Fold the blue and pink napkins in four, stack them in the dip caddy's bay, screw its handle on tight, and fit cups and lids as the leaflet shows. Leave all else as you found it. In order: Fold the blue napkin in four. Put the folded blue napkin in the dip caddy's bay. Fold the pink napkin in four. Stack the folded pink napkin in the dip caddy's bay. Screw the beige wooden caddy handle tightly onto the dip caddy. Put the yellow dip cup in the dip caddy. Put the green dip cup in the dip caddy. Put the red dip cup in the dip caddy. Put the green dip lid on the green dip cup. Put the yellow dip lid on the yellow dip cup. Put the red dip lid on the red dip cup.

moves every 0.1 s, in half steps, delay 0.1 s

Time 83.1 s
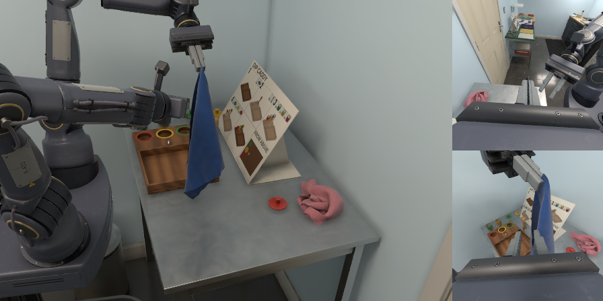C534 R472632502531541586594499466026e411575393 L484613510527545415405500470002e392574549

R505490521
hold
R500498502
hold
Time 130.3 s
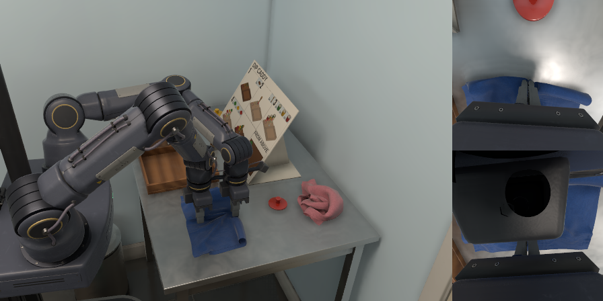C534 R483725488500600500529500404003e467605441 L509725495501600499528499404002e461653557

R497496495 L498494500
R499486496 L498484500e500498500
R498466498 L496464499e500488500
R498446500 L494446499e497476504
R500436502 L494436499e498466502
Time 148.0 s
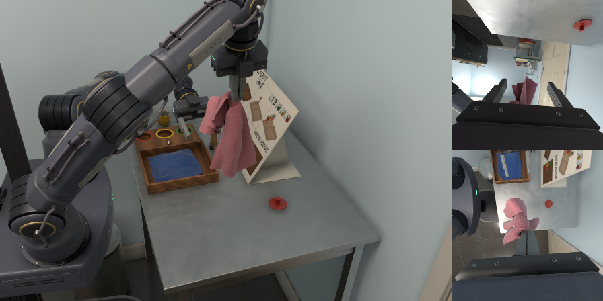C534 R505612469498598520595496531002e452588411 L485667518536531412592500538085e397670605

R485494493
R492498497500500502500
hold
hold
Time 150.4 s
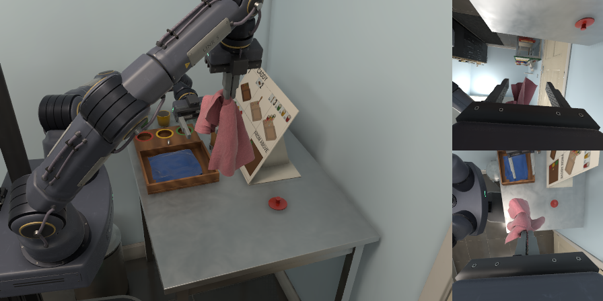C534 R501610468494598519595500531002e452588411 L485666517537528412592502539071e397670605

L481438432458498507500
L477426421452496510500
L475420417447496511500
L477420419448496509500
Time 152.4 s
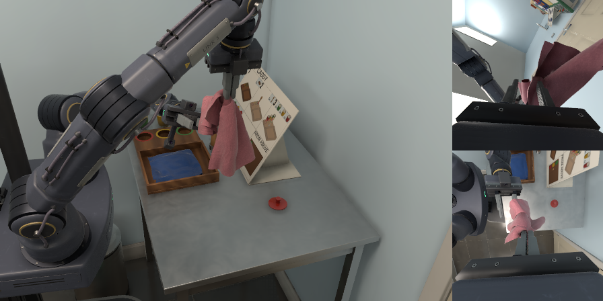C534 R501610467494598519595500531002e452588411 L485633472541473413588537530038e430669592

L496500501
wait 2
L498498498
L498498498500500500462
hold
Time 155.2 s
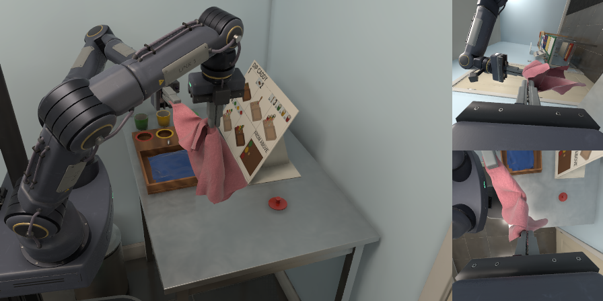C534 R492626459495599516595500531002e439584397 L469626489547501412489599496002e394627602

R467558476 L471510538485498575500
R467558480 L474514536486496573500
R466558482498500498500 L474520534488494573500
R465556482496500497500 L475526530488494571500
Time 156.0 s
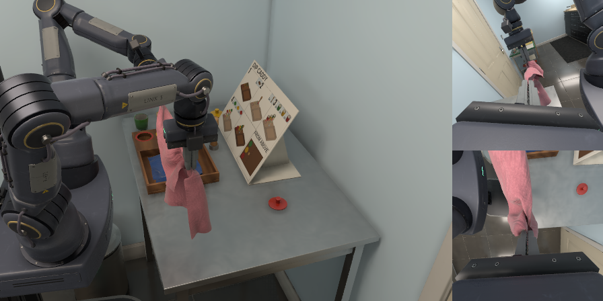C534 R479650452497599512595500531002e425579392 L459634503537529412411538476002e367598584

R475534490498500500500 L483518519492494547500
R483524493 L488512512494496534500
R488516496498500500500 L492508509496498522500
hold
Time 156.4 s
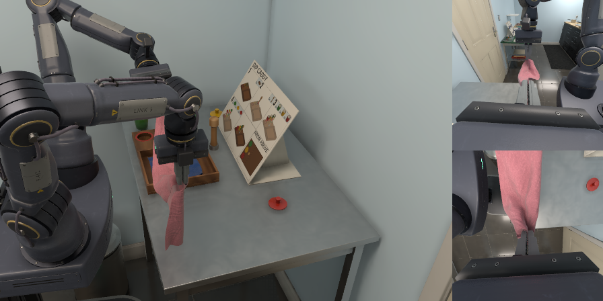C534 R475658450497599510595500531002e422578392 L456638507529535411405505470002e367591577

hold
L496500497502500500500
hold
hold
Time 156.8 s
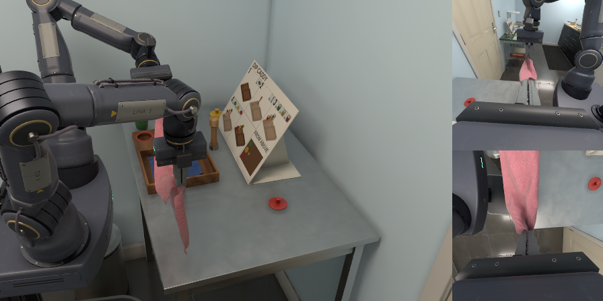C534 R474659450497599510595500531002e422578392 L455639508528536411405500470002e367591576

L498498500
hold
hold
hold
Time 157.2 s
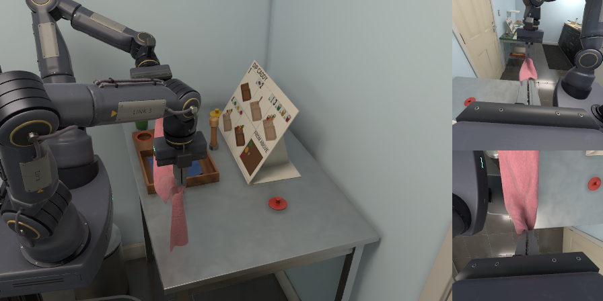C534 R474659450497599510595500531002e422578392 L455639508528537411405500470002e367590576

hold
hold
hold
hold
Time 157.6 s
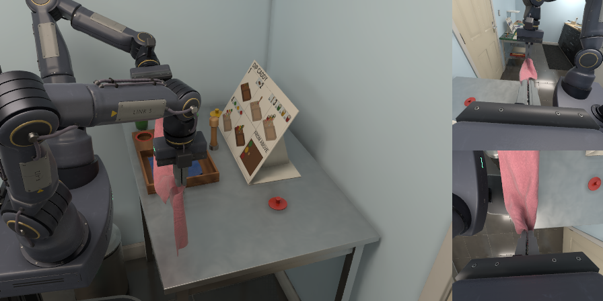C534 R474659450497599510595500531002e422578392 L455639508528537411405500470002e367590576

hold
hold
hold
hold
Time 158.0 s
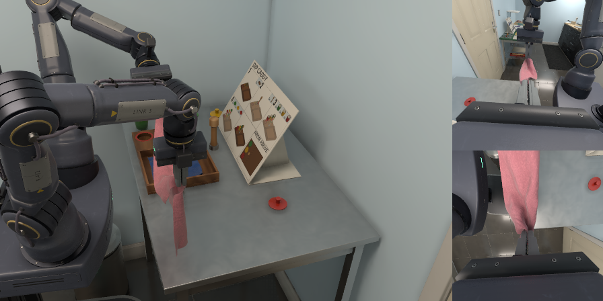C534 R474659450497599510595500531002e422578392 L455639508528537411405500470002e367590576

hold
hold
hold
hold
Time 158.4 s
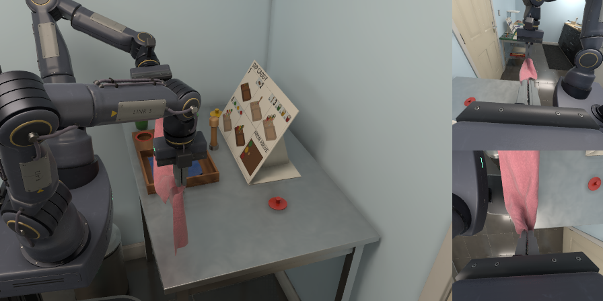C534 R474659450497599510595500531002e422578392 L455639508528537411405500470002e367590576

R496502497 L496500499
R492512501492500497500 L491506503504500503500
R485524504483502495500 L485514506510500504500
R481542507473500491500 L480526511517500507500
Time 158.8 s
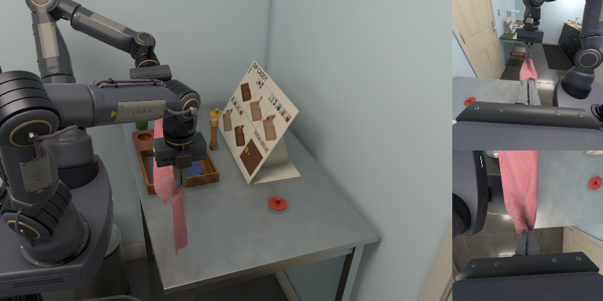C534 R474660450498600508595500531002e422578392 L455639508528538412405500470002e366590576

R484558510465500488500e574520520 L481538517523500508500e488494488
R503570517464500488500e602530535 L500550522525500508500e514488490
R527570521469500491500 L524556524523500508500e545476483
R543560519481500495500 L543554523517500505500e566472481
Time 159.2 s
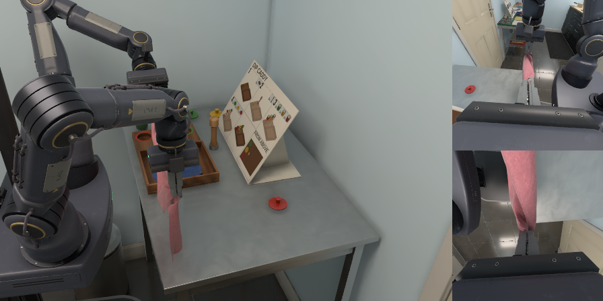C534 R471671452505599486595500530002e436582396 L452647511526551418405500470002e365589573

R546548514492500497500 L548546518512500502500e563496509
R547540512496500497500 L546538516510498502500e558526542
R554546517 L554546517510498504500e567542558
R569558524 L569560522513498504500e584548555
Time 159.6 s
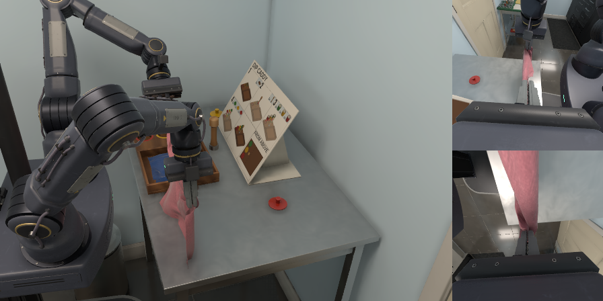C534 R481682456507597477595500531002e452589404 L462657516524559423405500470002e378588575

R579568523502500500500 L579570523513500504500e596550543
R580570521504500501500 L577570523513500504500e592546530
R576570521 L575570523513500504500e590546521
R575572523506500499500 L575570523514500502500
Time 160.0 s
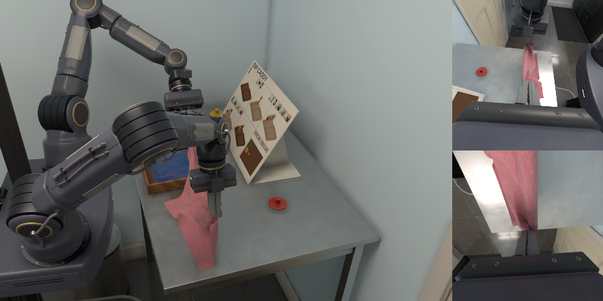C534 R497695461507597477595501530002e465601411 L477671521522566428405499470002e397599585

R575572523508500501500 L575572523512500502500
R576572521512500502500 L573572522512498502500
R572570520514500502500 L569576522512498504500
R564562519514500502500 L564576519513500504500
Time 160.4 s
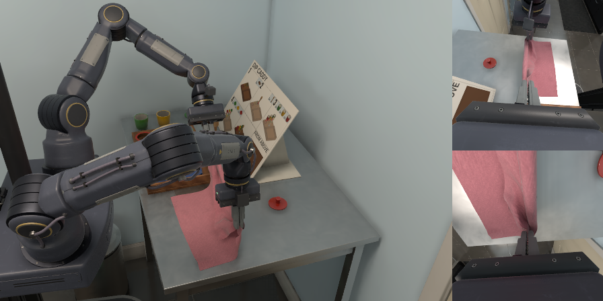C534 R512710466505598482595501530002e475615417 L493686526520572434405499470002e414609587

R550548515512500502500 L553582513515500505500e571550490
R535532510508500501534 L537586506518500503534
R517516505 L520582499518498503500
R506506501502500498500 L511574496516498503500
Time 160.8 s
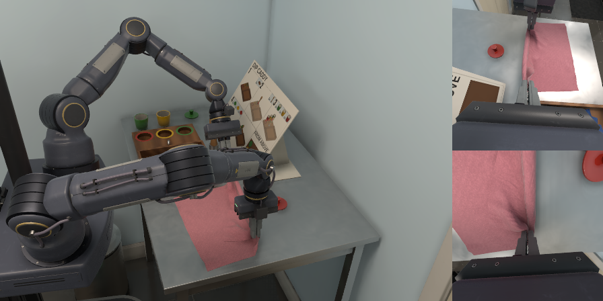C534 R524721469503599489595500530002e480627419 L505703529518579442405499470002e429618585

L505556497513500504500
R500498498 L502536498510500504500
R500496500 L500516498
L498502500
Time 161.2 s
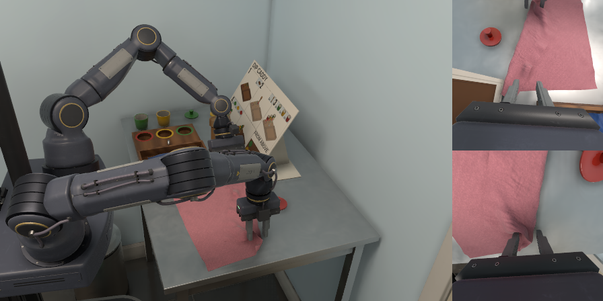C534 R525722470504599490595500530036e481628419 L507716528515585449405499470036e436622581

R496486499502500500500 L496488499504504501500
R494472499506500503500e497496483 L494474501508508501500
R494454497508500503500 L489458502512516500500
R491438494512500504500 L483446505516526501500
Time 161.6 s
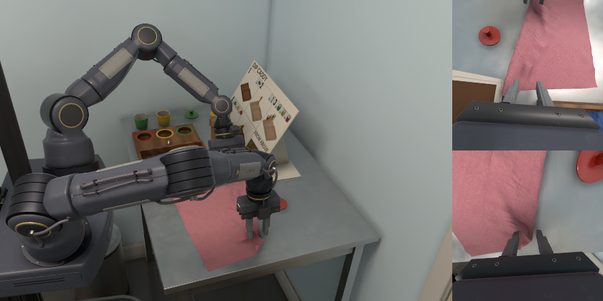C534 R524720470503600492595500530036e480627418 L506714529514586452404500472036e437620579

R485438491512500504500 L477444502520538501500
R480448486510500504500 L472452497520550499500e501476480
R476464486 L467466490517562495500e504490488
R470480483 L464482488513570494500
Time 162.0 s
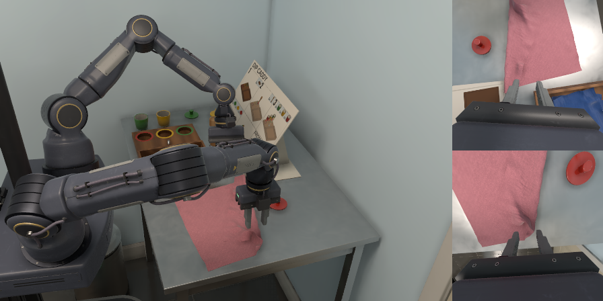C534 R522708468500600499595500530036e477620411 L502704529503592461400502497036e435612575

R467490480 L460490483512574492500
R467496478 L463492482512574492500
R467494478 L463490482512576492500
R467494478 L462492484512576492500e510498488
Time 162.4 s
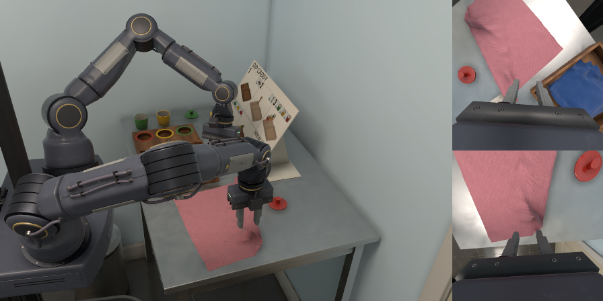C534 R516706464500600500595500530036e474616406 L495701526491595472412505547036e436611573

R467494478 L464494486512576492500e508498489
R467494480 L464492484512576492500e508496487
R467496480 L466494484512576492500
R467498478 L466496486508574491500
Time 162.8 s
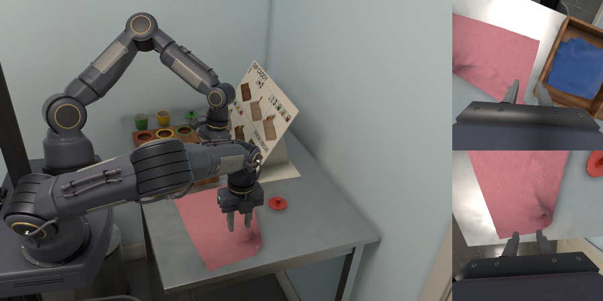C534 R510705460500600500595500530036e470611402 L488700523485598487450504586036e438609570

R467498480e486492475 L468502486504576490500
R467500480e488494478 L468506486499576492500
R469502481 L467510488497576491500
R468504483 L467512488497576493500e498510512
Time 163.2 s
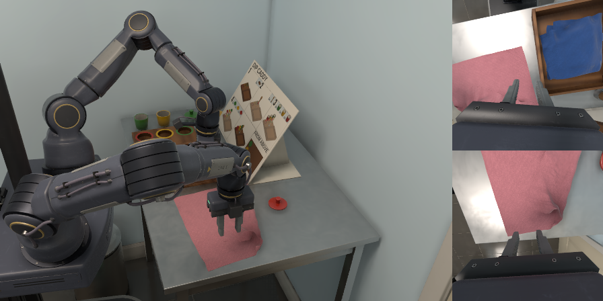C534 R503705456500600500595500530036e467609397 L481700520487599498502502600036e437608569

R466504482 L467512488497578493500e498512514
R466502482 L468512484495576493500e498512514
R467502480 L468512484495578491500e496508513
R467502480 L468512486495576491500e496510513
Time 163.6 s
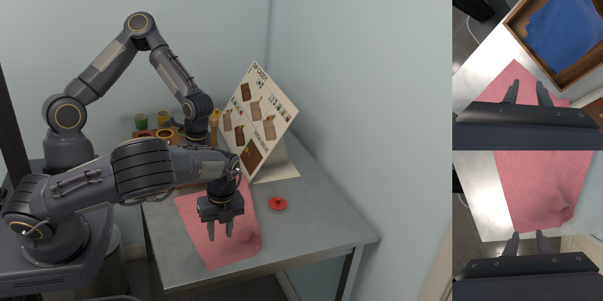C534 R497706452500600500595500530036e464606394 L475703518492600501553503584036e436609572

R468504483 L470512487495574493500e496510513
R472504483 L472510487497566493500e496510512
R478502486 L477508490497552495500
R483500491 L483506493498536498500
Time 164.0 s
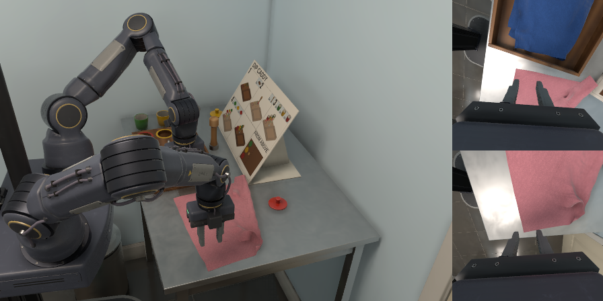C534 R491706449500600500595500530036e461604391 L469706515498600501589501547036e435611575

R490500496 L490502496498520498500
hold
hold
hold
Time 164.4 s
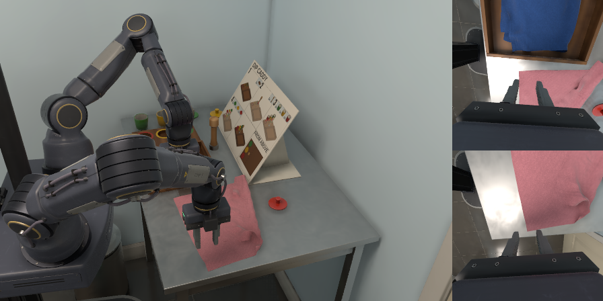C534 R489707447500600500595500530036e460603391 L467706514500600500595500530036e435612576

R498498500
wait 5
R498498502
hold
hold
hold
R506514501502496500500 L501514494500496500500
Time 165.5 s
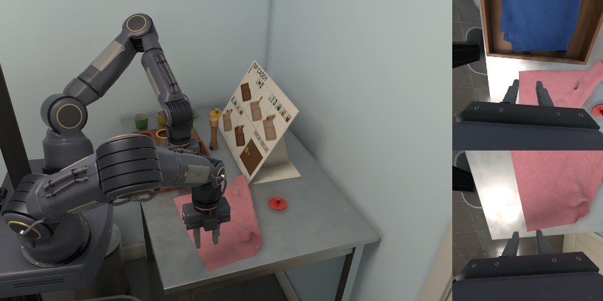C534 R489707448500600500595500530036e460603391 L467706514500600500595500531036e435612576

R514532502502494500500 L504532488500492500500
R522554504500490500500 L505554481502490500500
R526566504500488498500 L505568481502490500500e548546482
R518566503 L503568484500492500500
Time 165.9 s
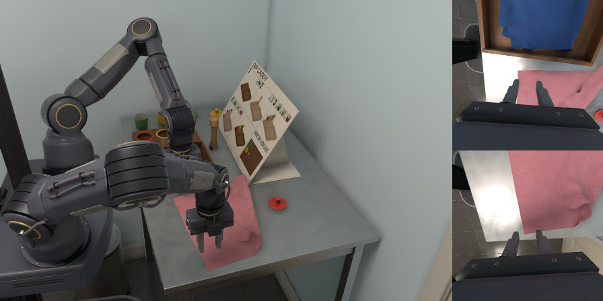C534 R492713448500600500594500534036e464608392 L468712512500600500594500535036e439615573

R508556501500496498500 L501556494
R500536502 L498536498
R498520502 L498520500
R498506500 L498508502
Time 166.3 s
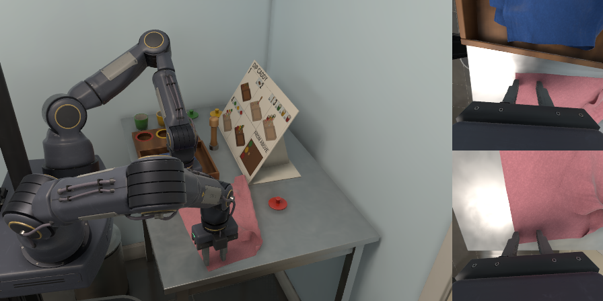C534 R494724449500600500592500538036e470615394 L469724510499600500592501538036e446623571

R498506498
L498504502
R498506500500500500490 L498504500500500500490
R498506500500500500490 L498504500500500500490
R498506502500500500490 L498504500500500500490
